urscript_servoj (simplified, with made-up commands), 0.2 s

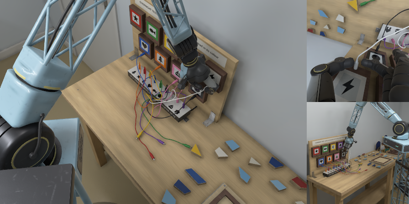R joints 47 45 -4 113 -69 15 -26, 428 -570 238, -4 -40 -92, 73 62 -30, 17, tips 0 -21 158, 30 105 171, 0 19 161, -30 104 171. Torso joints 822. Base. Camera -302 -284 1156, 60 -6 -80, -10 -99 0
servoj([0.8205, 0.7894, -0.0765, 1.9718, -1.2108, 0.2541, -0.4485])
rq_move(226)
set_thumb([0.000, -0.021, 0.158])
set_index([0.030, 0.105, 0.171])
set_middle([0.000, 0.019, 0.161])
set_ring([-0.030, 0.104, 0.171])
set_torso([0.822])
set_base([0.000, 0.000, 0.0000])

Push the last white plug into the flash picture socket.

servoj([0.8088, 0.7896, -0.0901, 1.9757, -1.2210, 0.2457, -0.4290])
rq_move(222)
set_thumb([0.000, -0.023, 0.158])
set_index([0.030, 0.120, 0.161])
set_middle([0.000, 0.021, 0.160])
set_ring([-0.030, 0.121, 0.160])
set_base([0.000, 0.000, -0.0003])
